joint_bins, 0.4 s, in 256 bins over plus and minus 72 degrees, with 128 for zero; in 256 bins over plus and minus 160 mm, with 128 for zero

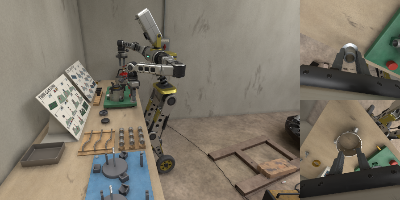R joints 119 83 -100 133 -75 101 4, 291 -310 205, 0 0 -100, -73 69 0, 33. L joints 84 87 -83 122 -90 91 -139, 335 370 124, 0 0 -100, 10 -99 0, 28. Torso joints 426. Base. Camera 562 1429 571, -29 -87 -40, -95 31 1

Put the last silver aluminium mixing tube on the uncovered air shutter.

126 128 129 128 128 128 128 76 151 109 128 131 144 145 152 1 129 128 128 128
